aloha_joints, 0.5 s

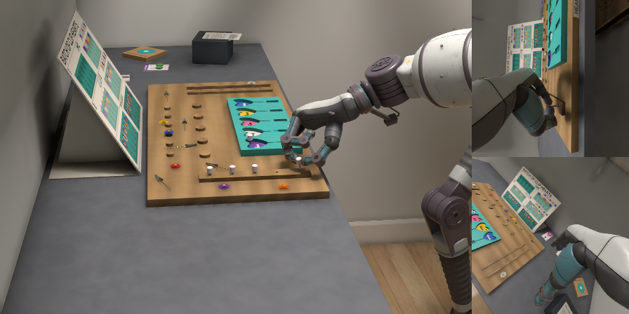R joints 26 143 -35 123 -22 7 153, 537 -547 283, 0 0 -100, 100 0 0, 119, tips 21 -14 152, 30 130 154, 6 130 155. L joints 107 50 -110 117 2 -48 34, 745 132 48, 68 30 -67, -46 88 -7, 0, tips 25 -42 134, 27 -68 136, 9 -55 83. Torso joints 442. Camera 1542 1374 696, -43 -81 -40, -88 47 0
[1.871, 0.867, -1.922, 2.050, 0.040, -0.842, 0.600, 0.00, 0.025, -0.042, 0.134, 0.027, -0.068, 0.136, 0.009, -0.055, 0.083, 0.456, 2.491, -0.608, 2.146, -0.382, 0.114, 2.663, 1.00, 0.021, -0.014, 0.152, 0.030, 0.130, 0.154, 0.006, 0.130, 0.155, 0.442]

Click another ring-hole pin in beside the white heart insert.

[1.866, 0.867, -1.925, 2.047, 0.038, -0.842, 0.595, 0.00, 0.025, -0.045, 0.133, 0.027, -0.065, 0.135, 0.009, -0.055, 0.084, 0.456, 2.491, -0.608, 2.146, -0.382, 0.114, 2.663, 1.00, 0.021, -0.014, 0.152, 0.030, 0.130, 0.154, 0.006, 0.130, 0.155, 0.442]
